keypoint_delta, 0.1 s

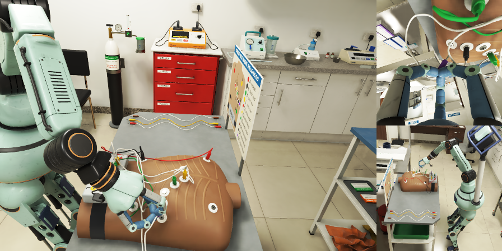R -41 488 406, 66 75 6, 51 -51 69, 0, tips 0 -9 132, 7 2 130, -5 6 134. Base. Camera 631, 3 50 86, 100 -6 0

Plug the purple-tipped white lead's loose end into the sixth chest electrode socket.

R502514507502498503498502497t500506496i495499497m509491492 B500500500
